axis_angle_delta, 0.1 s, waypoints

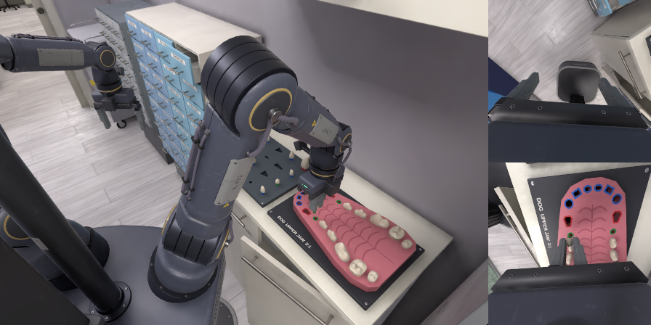R 240 -465 870, 0 0 -100, 67 -74 0, 12. L 456 133 955, 0 0 -100, 0 -100 0, 110. Base. Camera -257 -352 1454, 74 11 -66, 11 -99 -4

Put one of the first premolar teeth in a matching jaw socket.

right position: -0.4 -0.6 -1.6; rotation: -0.34 -0.45 -0.83 0.6; gripper: 0.0
left position: -0.1 0.0 0.0; rotation: -0.37 -0.93 0.05 0.1
base: 0.0 0.0 0.1
